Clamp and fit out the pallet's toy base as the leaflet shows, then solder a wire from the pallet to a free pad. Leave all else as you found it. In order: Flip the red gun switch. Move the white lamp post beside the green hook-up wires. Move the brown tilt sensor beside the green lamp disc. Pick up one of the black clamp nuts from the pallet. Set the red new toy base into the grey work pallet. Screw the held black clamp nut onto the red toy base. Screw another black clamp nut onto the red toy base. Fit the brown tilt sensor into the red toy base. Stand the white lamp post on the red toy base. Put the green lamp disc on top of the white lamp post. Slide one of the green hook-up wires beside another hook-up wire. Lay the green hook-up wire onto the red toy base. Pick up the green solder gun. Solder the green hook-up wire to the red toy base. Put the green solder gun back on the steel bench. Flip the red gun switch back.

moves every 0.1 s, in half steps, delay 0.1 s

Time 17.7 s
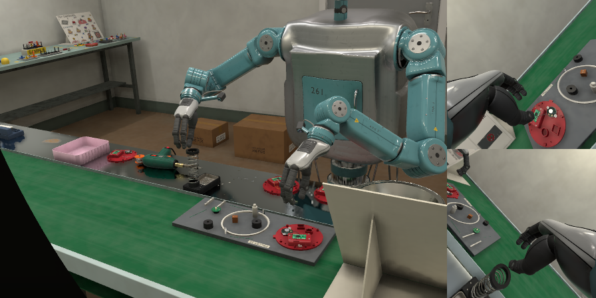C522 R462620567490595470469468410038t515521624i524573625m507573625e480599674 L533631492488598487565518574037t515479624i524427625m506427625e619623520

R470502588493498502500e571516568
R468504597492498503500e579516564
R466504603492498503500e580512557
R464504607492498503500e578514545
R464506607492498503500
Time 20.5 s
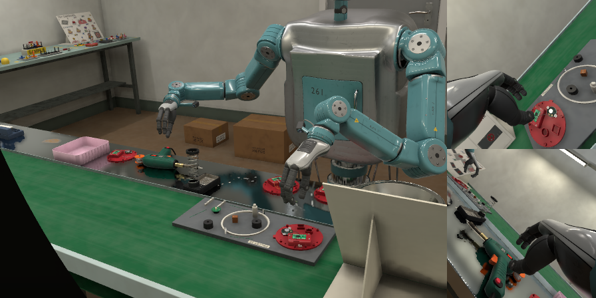C522 R435639646486582445480443420038t515521624i524573625m507573625e514611692 L533630492489598486565518574037t515479624i524427625m506427625e619623520

R503534500
R501528498
R500522500
R499516502
R496514502
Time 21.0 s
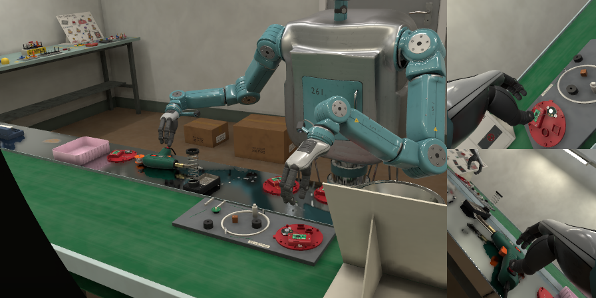C522 R436647646486582445480443420035t516523624i524573625m507573625e514614690 L533630492489598486565518574037t515479624i524427625m506427625e619623520

R493512502t499495501
R490510502498500499500t498492501
R489508504t497491502
R487508502t497489502
R489506504t498488502
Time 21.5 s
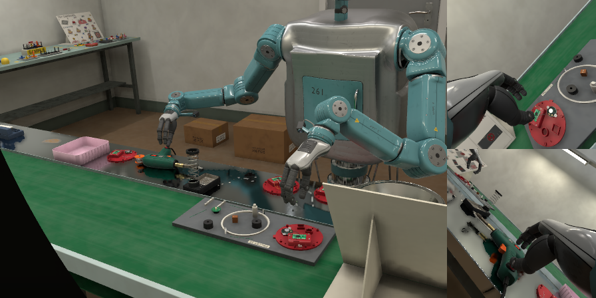C522 R434648647486582444480443421032t516526623i524573625m507573625e512614689 L534631492488598486565518574037t515479624i524427625m506427625e619623520

R493498502t496486502
R497488503t495486501
R502474504t495486501
R505464504t496489500e510484519
R508460507t500501500e513484519
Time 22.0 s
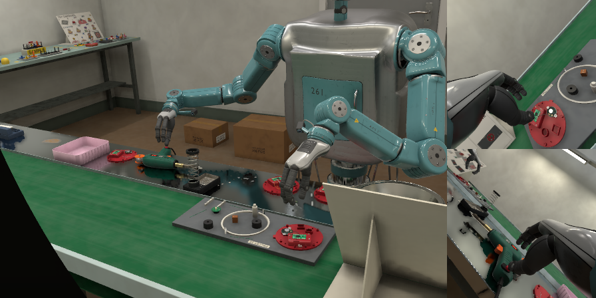C522 R433645648486582444480443421043t514515625i524573625m507573625e511613690 L533631492489598486565518574037t515479624i524427625m506427625e619623520

R510464506t502507499
R507478504t502508499
hold
hold
Rt501501500
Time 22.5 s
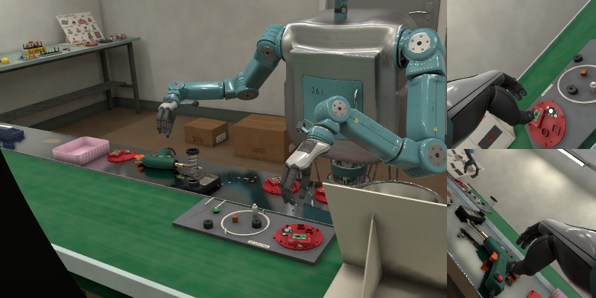C522 R435638649486582444480443421039t514520624i524573625m507573625e513610693 L533631492489598486565518574037t515479624i524427625m506427625e619623520

hold
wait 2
R500470500t500504500i500495500m500495500
R500440497
R509422484503500500500t500504500i500495500m500495500
R519424466506500500500t500504500i500496500m500496500
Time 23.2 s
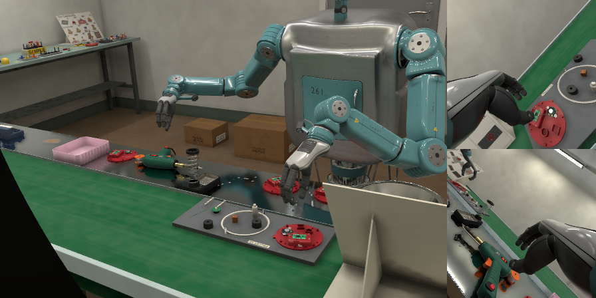C522 R435630648486582445480443421031t515523624i524569625m507569625e513609695 L533630492489598486565518574037t515479624i524427625m506427625e619623520

R533450441507500498500e520484520
R544480419510500498500t500504500
R552496407511498496500i500497499m500498499
R553498406511498496500t500501500i500499500m500499500
R551498406510498498500t500501500i500501500m500500501
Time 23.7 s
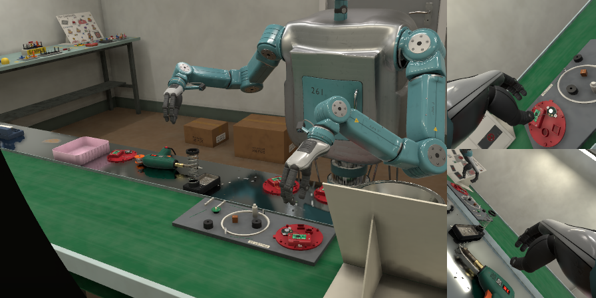C522 R446621629488587453479451415023t515527624i524565625m506565625e518605699 L533631492489598486565518574037t515479624i524427625m506427625e619623520

R551498406510498498500i500501500m500501500
R552500407511498496500i500501500e472476507
R552500407513500498500
R551500406513500498500
R551500406510498498500
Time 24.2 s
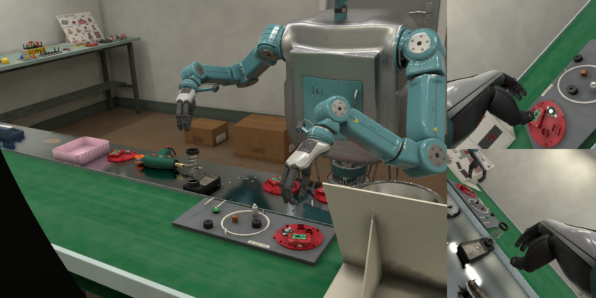C522 R460621605491592463479462410023t515528624i524566625m507566625e512600700 L533630493489598486565518574037t515479624i524427625m506427625e619623520

R551500406511498496500
R549498408511498496500
R542498419510500498500
R537500431508500499500
R533500438507500498500
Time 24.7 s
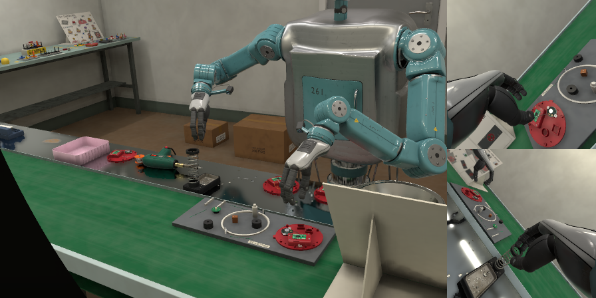C522 R473621582494596472479471407023t515528624i524566625m507566625e490594691 L533631492489598486565518574037t515479624i524427625m506427625e619623520

R527500442507500498500e450512430
R527500442508500499500e473556415
R530500439508500499500e488574404
R538500430508498497500e491572386
R546500415511498496500e493562366
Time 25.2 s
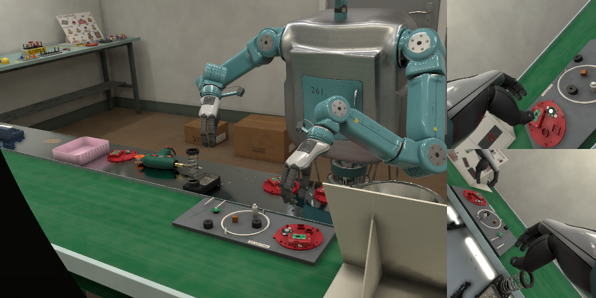C522 R482621566495598479479479405023t515528624i524566625m507566625e479601670 L533630493489598486565518574037t515479624i524427625m506427625e619623520

R549500408513498498500
R553496406511498499500
R552498407510500498500
R551498406511500496500
R551500406513498498500
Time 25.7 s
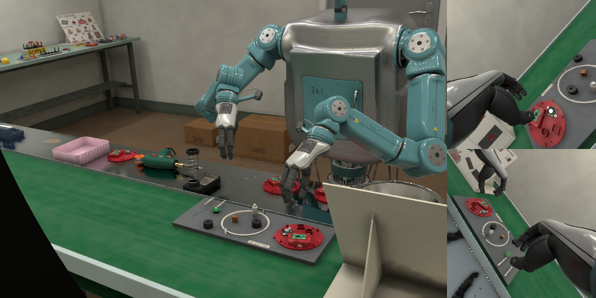C522 R496621542498600490479490403023t515528624i524566625m507566625e480612633 L533631492489598486565518574037t515479624i524427625m506427625e619623520

R552502407513498498500
R545524422510500498500
R534550440507500498500
R518570465
R506576487
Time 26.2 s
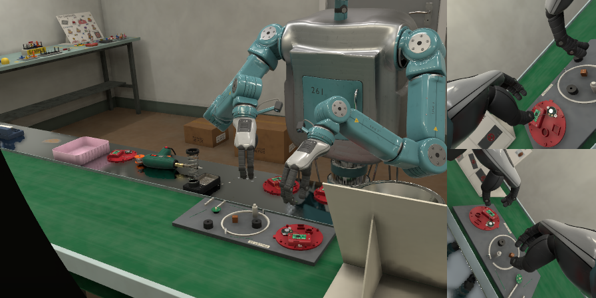C522 R508628522500600501480501402023t515528624i524566625m507566625e489611607 L533631492489598486565518574037t515479624i524427625m506427625e619623520

R500566500
R497548503
R499528502
hold
hold
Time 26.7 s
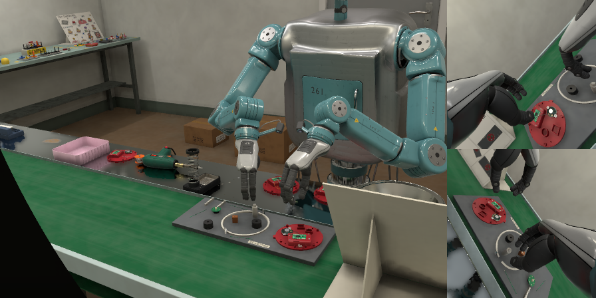C522 R508641521500600500480500402023t515528624i524566625m507566625e492616611 L533630492489598486565518574037t515479624i524427625m506427625e619623520

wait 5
R501502498
R509516489
R514530481
R512536484
R504534493
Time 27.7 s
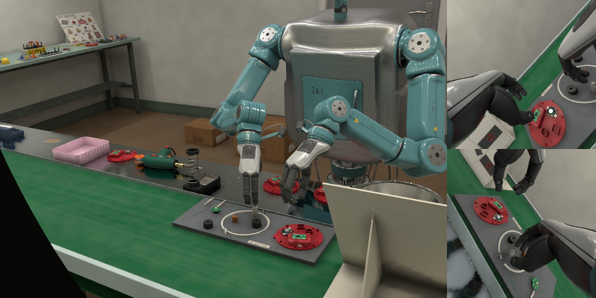C522 R509644519500600500480500402023t515528624i524566625m507566625e494617610 L533631492489598486565518574037t515479624i524427625m506427625e619623520

R501528498
R500522500
R500512500
hold
hold
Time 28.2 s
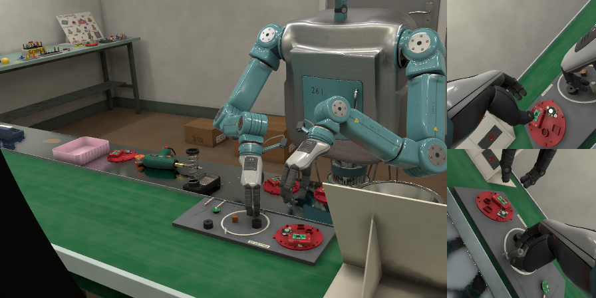C522 R510651518500600500480500402023t515528624i524566625m507566625e496619610 L533631492489598486565518574037t515479624i524427625m506427625e619623520

Rt500505500i500495500m500496500
R500500500
Ri500495500m500496500
Rt500504500i500495500m500496500
Rt500504500i500495500m500496500
Ri500495500m500496500
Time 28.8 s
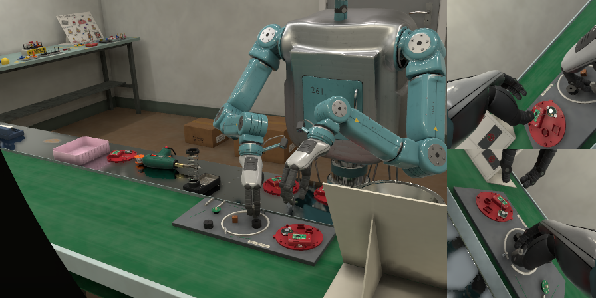C522 R510651518500600500480500402013t516533624i524560625m506561625e496619610 L533631492489598486565518574037t515479624i524427625m506427625e619623520

Rt500504500i500494500m500496500
Rt500499500i499500500m500495500
Rt500504499i499498499m500499500
Rt500509497i499497498m500498498
Rt501511496i499496498
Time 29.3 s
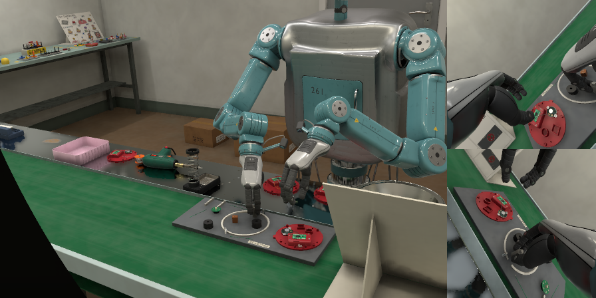C522 R510651518500600500480500402008t515533625i524556626m507557626e496619610 L533631492489598486565518574037t515479624i524427625m506427625e619623520

Rt501509497
Ri499495499m499496499
R492490501500498500500
R476474500
R449470498500496500500
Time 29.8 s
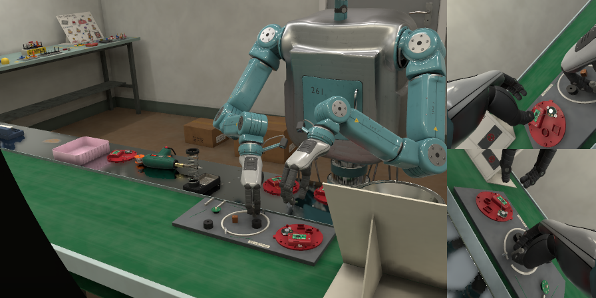C522 R509650518500600500481500402006t515536624i524556626m506558625e496619610 L533631492489598486565518574037t515479624i524427625m506427625e619623520

R418484497500494500500t501509498i499495498m500495498
R396494497500494500500
R392498498500494500500t501510497i499495498
R399498499500494500500t501511496i499495498m500495497
R411500499500494500500i499494498
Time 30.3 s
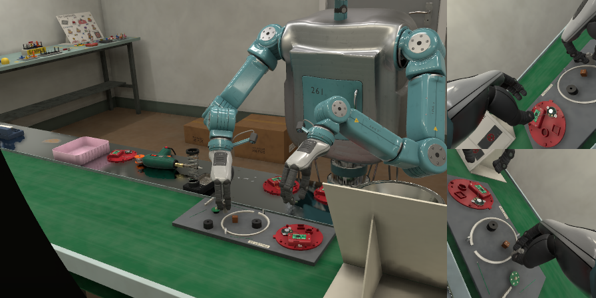C522 R488646517500600500485500401005t515536624i524555625m506558625e487612612 L533631492489598486565518574037t515479624i524427625m506427625e619623520

R432506499500496500500
R459516498
R480522498
R494518500
R500512500
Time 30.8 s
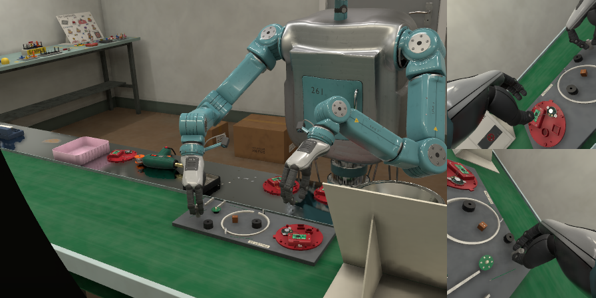C522 R472649517500600500489500401005t515536624i524555625m506558625e483608611 L533631492489598486565518574037t515479624i524427625m506427625e619623520

R500510500
R501508498500498500500
hold
hold
hold
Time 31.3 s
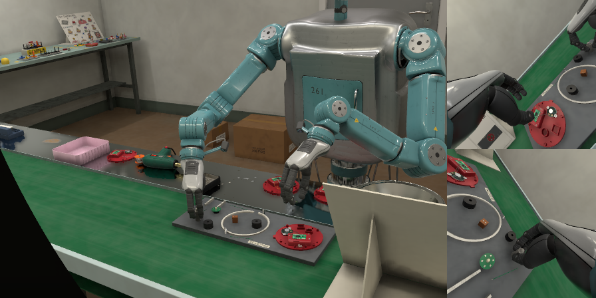C522 R472651517500600500489500401005t515536624i524555625m506558625e484609611 L533630492489598486565518574037t515479624i524427625m506427625e619623520

hold
Rt501508498i499496499m500496499
Rt500503499i499499499m500499499
Rt500499500i500501500m500501500
Rt500499500m500501500
Rt500498500i500502500m500502500
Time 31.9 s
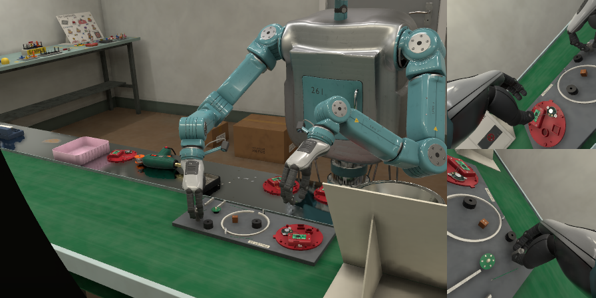C522 R472651517500600500489500401007t515535624i524556625m506558625e484609611 L533631492489598486565518574037t515479624i524427625m506427625e619623520

Rt500498500i500503500m500503500
Rt500494500i500508500m500506500
Rt500494500i500509500m500507500
Rm500504500
hold
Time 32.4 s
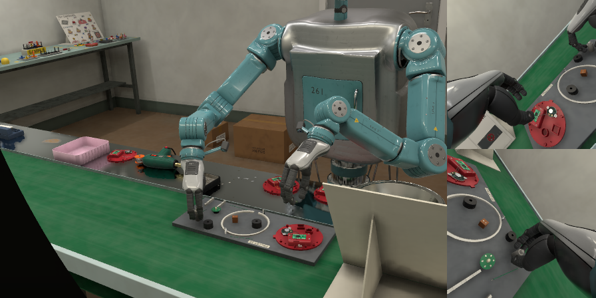C522 R472651517500600500489500401019t515530624i524563625m506564625e484609611 L533631492489598486565518574037t515479624i524427625m506427625e619623520

hold
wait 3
R500496500
R500478500
R500462500
R499458502
